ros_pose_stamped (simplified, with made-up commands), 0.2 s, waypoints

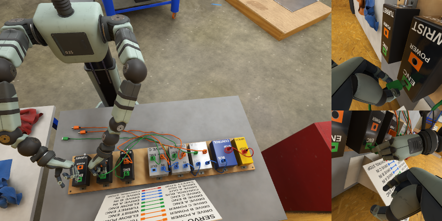R 698 -21 1018, 86 12 -49, -23 96 -16, 20, tips 12 16 104, 12 62 105, 5 36 62, -8 34 55. L 660 73 926, 63 13 -77, -14 99 5, 5, tips 13 -27 105, 13 -53 106, 6 -38 53, -9 -37 47. Base. Camera 828 319 1778, -48 9 -87, 12 99 4
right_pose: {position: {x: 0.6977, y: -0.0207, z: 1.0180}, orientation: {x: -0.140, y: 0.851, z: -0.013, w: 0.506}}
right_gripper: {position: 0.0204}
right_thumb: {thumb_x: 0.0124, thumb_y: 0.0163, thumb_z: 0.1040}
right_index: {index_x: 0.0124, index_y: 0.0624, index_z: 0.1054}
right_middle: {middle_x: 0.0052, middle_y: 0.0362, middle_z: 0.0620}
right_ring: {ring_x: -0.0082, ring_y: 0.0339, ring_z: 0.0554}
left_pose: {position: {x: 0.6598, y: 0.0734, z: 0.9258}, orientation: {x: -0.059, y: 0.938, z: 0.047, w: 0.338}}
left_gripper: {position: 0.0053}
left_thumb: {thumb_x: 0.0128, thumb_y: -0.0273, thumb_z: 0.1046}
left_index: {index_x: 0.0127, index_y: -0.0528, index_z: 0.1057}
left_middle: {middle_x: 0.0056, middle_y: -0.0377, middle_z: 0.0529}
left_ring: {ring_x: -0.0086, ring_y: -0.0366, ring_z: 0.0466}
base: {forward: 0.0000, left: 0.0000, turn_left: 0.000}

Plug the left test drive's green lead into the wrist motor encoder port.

right_pose: {position: {x: 0.6977, y: -0.0208, z: 1.0181}, orientation: {x: -0.140, y: 0.851, z: -0.013, w: 0.506}}
right_gripper: {position: 0.0202}
right_thumb: {thumb_x: 0.0124, thumb_y: 0.0164, thumb_z: 0.1040}
right_index: {index_x: 0.0119, index_y: 0.0624, index_z: 0.1057}
right_middle: {middle_x: 0.0048, middle_y: 0.0367, middle_z: 0.0616}
right_ring: {ring_x: -0.0082, ring_y: 0.0338, ring_z: 0.0554}
left_pose: {position: {x: 0.6603, y: 0.0741, z: 0.9259}, orientation: {x: -0.058, y: 0.938, z: 0.050, w: 0.339}}
left_gripper: {position: 0.0000}
left_thumb: {thumb_x: 0.0138, thumb_y: -0.0401, thumb_z: 0.1009}
left_index: {index_x: 0.0147, index_y: -0.0383, index_z: 0.1012}
left_middle: {middle_x: 0.0055, middle_y: -0.0378, middle_z: 0.0529}
left_ring: {ring_x: -0.0086, ring_y: -0.0358, ring_z: 0.0470}
base: {forward: 0.0000, left: 0.0001, turn_left: 0.000}
